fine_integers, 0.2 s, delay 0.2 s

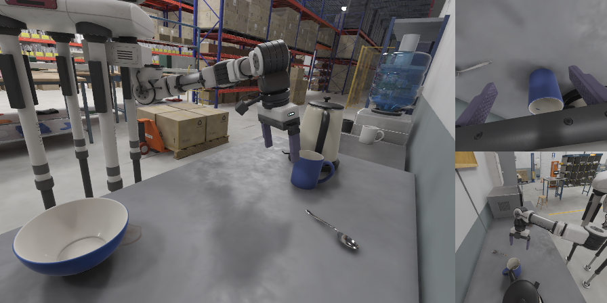R 667 -492 125, 28 3 -96, -27 96 -5, 105. Camera 452 -1009 321, 14 92 -37, 99 -11 8
66717,-49185,12488,-4020,28309,-131,10517

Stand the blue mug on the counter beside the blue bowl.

74766,-46518,13084,-4765,27559,719,11000
